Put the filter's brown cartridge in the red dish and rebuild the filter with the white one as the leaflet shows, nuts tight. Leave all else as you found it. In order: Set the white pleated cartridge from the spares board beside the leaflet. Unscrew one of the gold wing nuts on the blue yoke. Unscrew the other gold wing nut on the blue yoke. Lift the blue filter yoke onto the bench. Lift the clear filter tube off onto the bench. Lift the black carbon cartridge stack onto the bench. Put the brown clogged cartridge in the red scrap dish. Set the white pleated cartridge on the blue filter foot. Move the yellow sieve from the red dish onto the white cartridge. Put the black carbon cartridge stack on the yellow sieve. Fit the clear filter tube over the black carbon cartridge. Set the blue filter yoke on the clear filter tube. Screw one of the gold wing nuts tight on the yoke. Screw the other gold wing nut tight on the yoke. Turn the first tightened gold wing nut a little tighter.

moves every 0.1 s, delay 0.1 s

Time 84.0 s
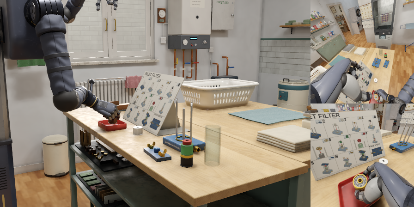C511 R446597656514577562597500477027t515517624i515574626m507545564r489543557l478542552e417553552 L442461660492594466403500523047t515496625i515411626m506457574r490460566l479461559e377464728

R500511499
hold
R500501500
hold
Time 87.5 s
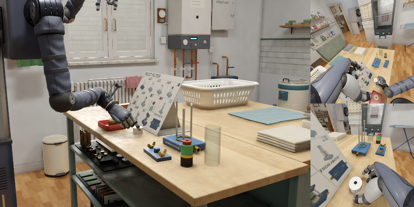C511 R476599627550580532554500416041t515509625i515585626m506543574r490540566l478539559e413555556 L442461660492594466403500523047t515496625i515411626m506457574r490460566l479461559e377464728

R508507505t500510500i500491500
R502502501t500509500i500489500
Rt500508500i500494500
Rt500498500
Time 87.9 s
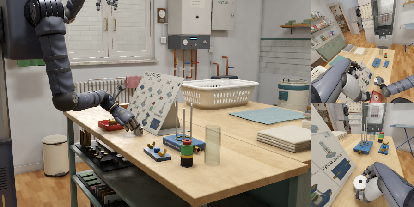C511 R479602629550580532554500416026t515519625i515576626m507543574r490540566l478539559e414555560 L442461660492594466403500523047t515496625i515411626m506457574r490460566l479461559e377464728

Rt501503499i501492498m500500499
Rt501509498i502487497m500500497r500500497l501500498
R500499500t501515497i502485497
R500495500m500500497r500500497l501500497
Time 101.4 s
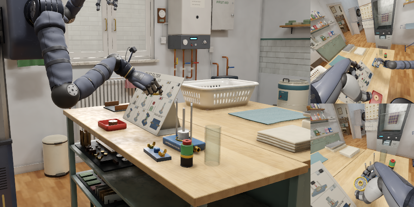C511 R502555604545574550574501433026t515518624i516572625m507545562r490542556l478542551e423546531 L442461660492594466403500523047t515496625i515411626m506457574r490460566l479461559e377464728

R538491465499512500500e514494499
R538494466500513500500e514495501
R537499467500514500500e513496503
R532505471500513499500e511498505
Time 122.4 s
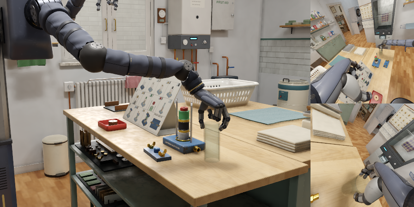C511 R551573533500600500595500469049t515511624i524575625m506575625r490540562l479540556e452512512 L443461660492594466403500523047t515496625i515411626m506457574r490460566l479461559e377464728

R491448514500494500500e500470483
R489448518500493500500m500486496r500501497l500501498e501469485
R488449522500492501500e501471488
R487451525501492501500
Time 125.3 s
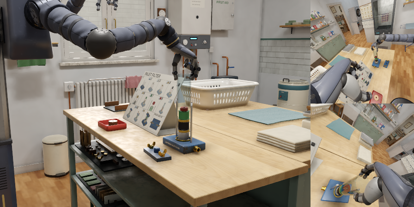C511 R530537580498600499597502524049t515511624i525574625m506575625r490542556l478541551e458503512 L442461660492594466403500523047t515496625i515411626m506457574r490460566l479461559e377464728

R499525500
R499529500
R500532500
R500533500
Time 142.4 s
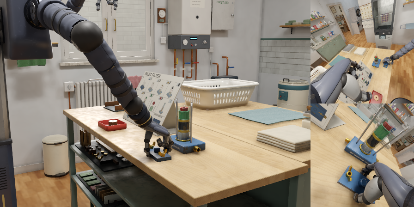C511 R502606555500600500591500541056t515510625i524581626m506581626r490540566l479539560e450497502 L442461660492594466403500523047t515496625i515411626m506457574r490460566l479461559e377464728

Rt501524497i499492499m500491498
Rt501525496i499489499m499489498r500500497l501500497
R500499500t502527495i499486498m499485497r500500497
R500490500i499485498l501501498
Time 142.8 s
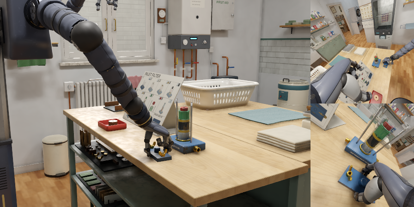C511 R502606555500600500591500541054t515513625i524581626m506581625r490540563l479539557e450497502 L442461660492594466403500523047t515496625i515411626m506457574r490460566l479461559e377464728

R501479500500499500500r500500497l500500498
R502464501l500500498
R502452503r500501497l500500498
R504445504
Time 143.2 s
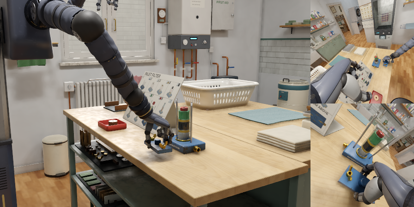C511 R503592556500600500591500541053t515512625i524581626m506581625r490540559l479540554e451485500 L443461660492594466403500523047t515496625i515411626m506457574r490460566l479461559e377464728

R505445506500499500500t501527495r500501498l500501498
R507446508
R510447509500499500500r500501498l500501498
R512448511500498500500
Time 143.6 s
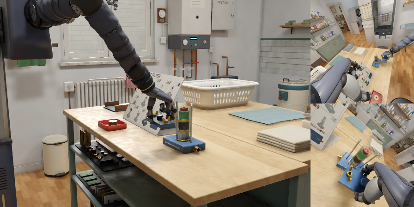C511 R505572558500600500591500542053t515512625i524580626m506580625r490541558l478541552e451471499 L442461660492594466403500523047t515496625i515411626m506457574r490460566l479461559e377464728

R514449514
R517451517501498500500i499486498r499501499l500501499
R521455519500498500500
R525465523500498500500
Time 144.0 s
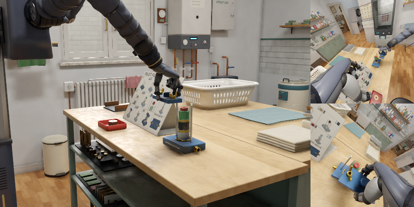C511 R514548566500600500589500545053t515512625i524580625m506580625r490542556l478542551e451457500 L442461660492594466403500523047t515496625i515411626m506457574r490460566l479461559e377464728

R527476525500498500500
R524490521501498500500
R519502514501498500500
R516508513
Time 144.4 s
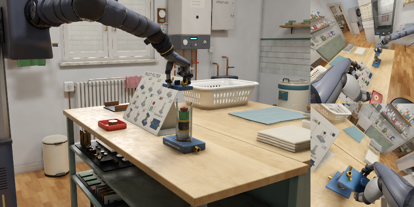C511 R523543574499600500588501547053t515512625i524580625m506580625r490542556l478542551e453475500 L443461660492594466403500523047t515496625i515411626m506457574r490460566l479461559e377464728

R514510515500498499500
R512517515
R509522512500498499500
R505520506
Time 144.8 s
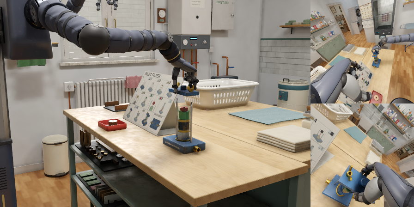C511 R529551580499600500587500550053t515512625i524580625m506580625r490542556l478542551e454502508 L443461660492594466403500523047t515496625i515411626m506457574r490460566l479461559e377464728

R501513500500500499500
hold
hold
hold
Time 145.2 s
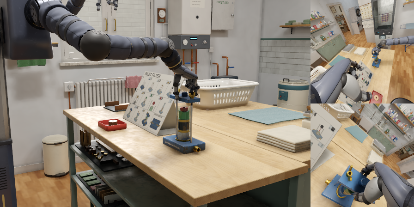C511 R530555580500600500586500550053t515512625i524580625m506580625r490542556l478542551e454504509 L443461660492594466403500523047t515496625i515411626m506457574r490460566l479461559e377464728

hold
R500499501
hold
hold
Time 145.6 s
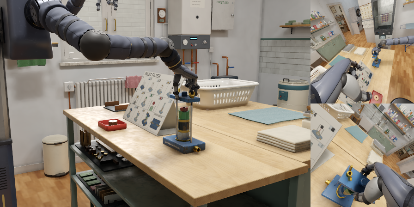C511 R530555580500600500587500550053t515512625i524580625m506580625r490542556l478542551e454504509 L443461660492594466403500523047t515496625i515411626m506457574r490460566l479461559e377464728

R499499500
R498500500
R498501500
R499502500
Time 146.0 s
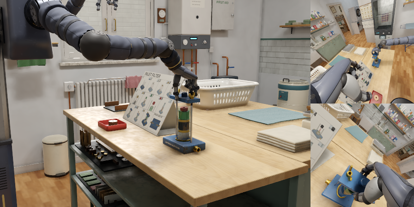C511 R529556580500600500587500550053t515512625i524580625m506580625r490542556l478542551e454504509 L443461660492594466403500523047t515496625i515411626m506457574r490460566l479461559e377464728

R500503500
R499503500
hold
Rt500527495m500486497r500501500
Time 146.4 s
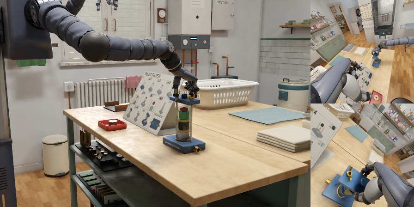C511 R529557580500600500586500550053t515512625i524580625m506580625r490542556l478542551e454505509 L443461660492594466403500523047t515496625i515411626m506457574r490460566l479461559e377464728

hold
hold
hold
R500501500
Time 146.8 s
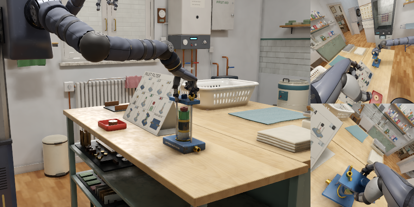C511 R529557580500600500587500550053t514512625i524580625m506581625r490543556l478542551e454505509 L443461660492594466403500523047t515496625i515411626m506457574r490460566l479461559e377464728

R499503501
R499504501
R500503500
R500503500
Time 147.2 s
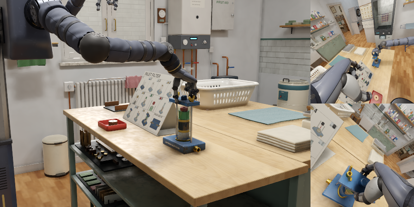C511 R529559580500600500587500550053t514512625i524580625m506581625r490543556l478542551e454506509 L443461660492594466403500523047t515496625i515411626m506457574r490460566l479461559e377464728

R500504500
R499504500
R499504500
R500503501
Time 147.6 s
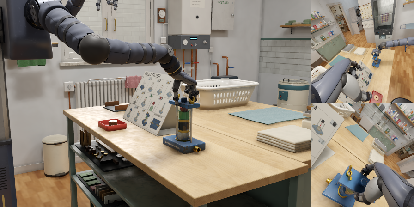C511 R529561580500600500587500550053t514512625i524580625m506581625r490543556l478542551e453506509 L443461660492594466403500523047t515496625i515411626m506457574r490460566l479461559e377464728

R500502500
hold
R499500500
hold
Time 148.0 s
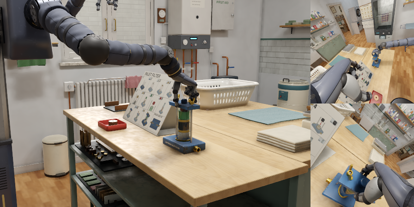C511 R529563580500600500587500550053t514512625i524580625m506581625r490543556l478542551e453507510 L442461660492594466403500523047t515496625i515411626m506457574r490460566l479461559e377464728

Rt502527495
R500500500t501518498i499491499m500491498
R500501500t500504500i500498500m500498500
Rt500499500i500501500m500501500
Rt500498500i500503500m500503500
Rt500497500i500504500m500504500
Rt500495500i500505500m500505500r500500501l500500501
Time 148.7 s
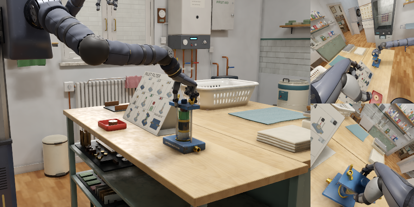C511 R529563580500600500587500550059t514509625i524583626m506584626r490543556l478542551e453507510 L442461660492594466403500523047t515496625i515411626m506457574r490460566l479461559e377464728

R500498500t500491500i500509500m500509500r500498504l500498504
R499490500t501493500r500499503l500499503
R500481500r500498506l501499504
R500473500
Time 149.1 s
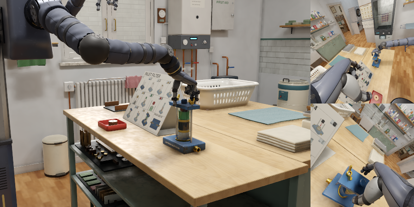C511 R529559580500600500587500550076t515501625i524592626m506592626r490541560l478541554e453505509 L442461660492594466403500523047t515496625i515411626m506457574r490460566l479461559e377464728

R500472501r500500504l501498504
R500478500r500500502
R500486500r500500502l501499503
R500493500r500500502
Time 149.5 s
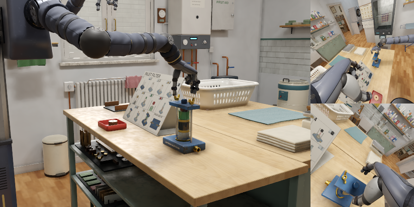C511 R529550580500600500587500550076t515501625i524592626m506592626r490541564l478539558e454502508 L442461660492594466403500523047t515496625i515411626m506457574r490460566l479461559e377464728

Rr500500502
Rl500500501
hold
Re501497500
Re504487498
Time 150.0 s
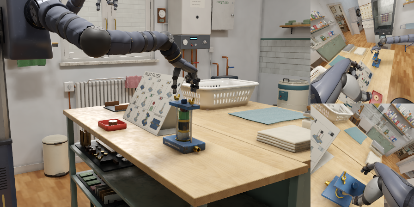C511 R529549580500600500586500550076t515501625i524592626m506592626r490541566l479539560e455501508 L442461660492594466403500523047t515496625i515411626m506457574r490460566l479461559e377464728

Re506478496
R500499500e506478497
Re505480498
Re505481499
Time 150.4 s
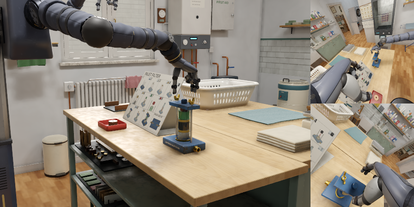C511 R529549580500600500587500550076t515501625i524592626m506592626r490541566l479539560e457494507 L442461660492594466403500523047t515496625i515411626m506457574r490460566l479461559e377464728

Re504483499
Re503488500
Re503488500
hold
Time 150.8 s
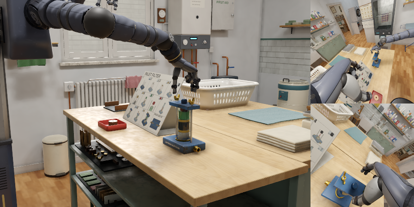C511 R529549580500600500586500550076t515501625i524592626m506592626r490541566l479539560e459486506 L442461660492594466403500523047t515496625i515411626m506457574r490460566l479461559e377464728

Re502490500
hold
Re502493501
R499501500e502491500
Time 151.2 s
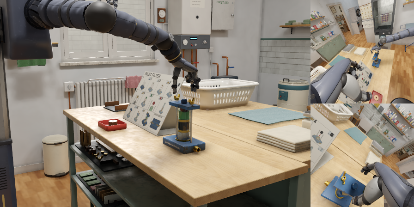C511 R529549580500600500587500550076t515501625i524592626m506592626r490541566l479539560e459483506 L442461660492594466403500523047t515496625i515411626m506457574r490460566l479461559e377464728

Re502490500
hold
Re502493500
hold
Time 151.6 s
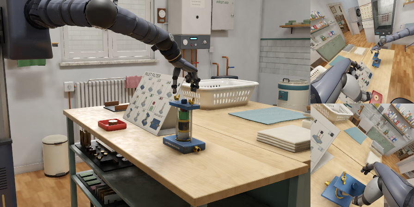C511 R529549580500600500586500550076t515501625i524592626m506592626r490541566l479539560e460480507 L442461660492594466403500523047t515496625i515411626m506457574r490460566l479461559e377464728

Re502494501
hold
hold
hold
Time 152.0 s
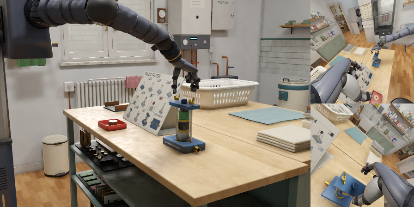C511 R529549580500600500587500550076t515501625i524592626m506592626r490541566l479539560e461477507 L442461660492594466403500523047t515496625i515411626m506457574r490460566l479461559e377464728

hold
R502497500500494500500
R505494499499487501500
R510492498499480501500
R514492499500475500500
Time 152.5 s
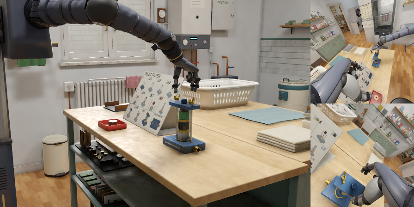C511 R530548580500600499582501558076t515501625i524592626m506592626r490541566l479539560e461477507 L442461660492594466403500523047t515496625i515411626m506457574r490460566l479461559e377464728

R516495499501473500500
R515500499500473500500
R513504500500477499500
R509507500501481500500
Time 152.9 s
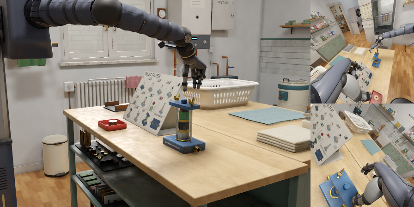C511 R537546579499600499554501584076t515501625i524592626m506592626r490541566l479539560e465479512 L442461660492594466403500523047t515496625i515411626m506457574r490460566l479461559e377464728

R505508500500487500500
R502506500500492499500
R500504500
R499501499500499500500
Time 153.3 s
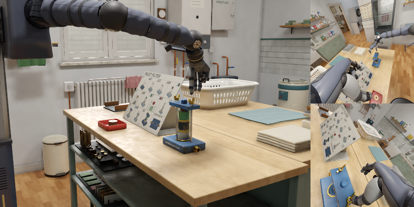C511 R540549580500600500534500594076t515501625i524592626m506592626r490541566l479539560e468482517 L442461660492594466403500523047t515496625i515411626m506457574r490460566l479461559e377464728

hold
hold
hold
R503502493
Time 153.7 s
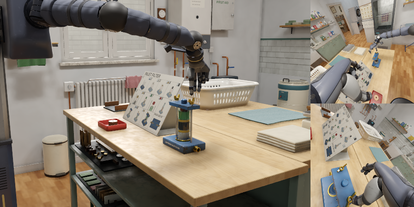C511 R539549579500600500534500594076t515501625i524592626m506592626r490541566l479539560e468482517 L442461660492594466403500523047t515496625i515411626m506457574r490460566l479461559e377464728

R505505487
R505510488
R503514492
R501516497
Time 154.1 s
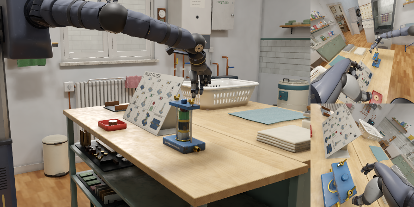C511 R541553575500600500534500594076t515501625i524592626m506592626r490541566l479539560e468484517 L442461660492594466403500523047t515496625i515411626m506457574r490460566l479461559e377464728

R499514500
R492508501
R485503501
R483500504
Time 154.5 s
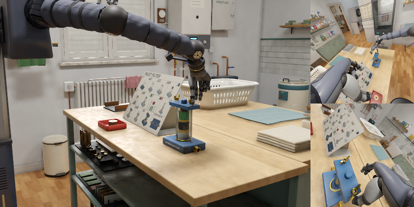C511 R539557575500600500534500594076t515501625i524592626m506592626r490541566l479539560e468485517 L443461660492594466403500523047t515496625i515411626m506457574r490460566l479461559e377464728

R485500510
R491500516t503500500e501496501
R497499519t504501500
R505499519
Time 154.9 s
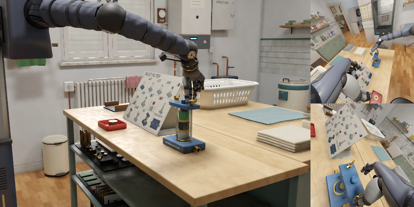C511 R535558579500600500534500594078t513499624i524592626m506592626r490541566l479539560e467483515 L442461659492594466403500523047t515496625i515411626m506457574r490460566l479461559e377464728

R511500516t504504500
R515500510t502505500
R518499504t501506501
R518499496t498506501
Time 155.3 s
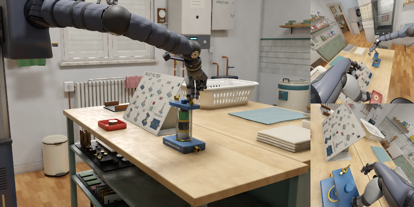C511 R540558584499600500534500594078t519500624i524592626m506592626r490541566l479539560e471485522 L442461660492594466403500523047t515496625i515411626m506457574r490460566l479461559e377464728

R515500489
R509501484t495503500
R504501481t494501500
R496501480t493499499
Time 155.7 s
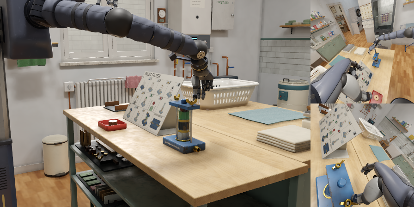C511 R544557580500600500534500594071t518507625i524592626m506592626r490541566l479539560e471486523 L442461660492594466403500523047t515496625i515411626m506457574r490460566l479461559e377464728

R490500483t494496499
R485500489t495494499
R481501495t498492499
R481501503t501493500
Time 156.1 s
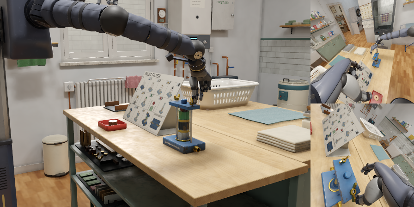C511 R540558575500600500534500594072t510506624i524592626m506592626r490541566l479539560e468485518 L443461660492594466403500523047t515496625i515411626m506457574r490460566l479461559e377464728

R484500510t503494500
R490499516t505496500
R496500518t507498500
R503500518t507501501
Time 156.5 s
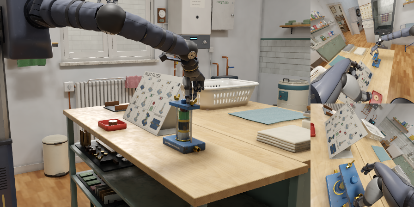C511 R535558579500600500534500594080t510497623i524592626m506592626r490541566l479539560e466484515 L442461660492594466403500523047t515496625i515411626m506457574r490460566l479461559e377464728

R509500516t506502501e511501515
R515499511t504504501
R518499506t502507501
R518500498t500508501
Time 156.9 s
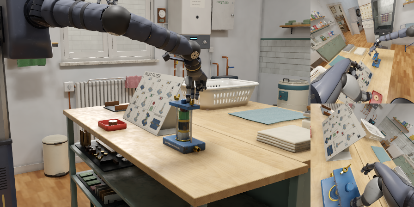C511 R539558584499600500534501594082t520495624i524592626m506592626r490541566l479539560e470484520 L442461660492594466403500523047t515496625i515411626m506457574r490460566l479461559e377464728

R517500491t496508501
R512500485t494506500
R506500481t491504500
R498501479t491501500
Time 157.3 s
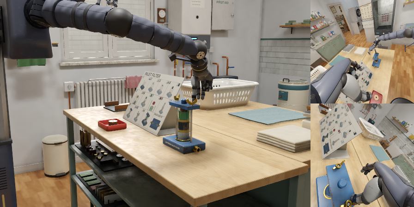C511 R544558581499600500534500594072t521506625i524592626m506592626r490541566l479539560e472486524 L442461660492594466403500523047t515496625i515411626m506457574r490460566l479461559e377464728

R492501481t492497500
R486500487t494494499
R483500493t497492499
R482500501t500492499
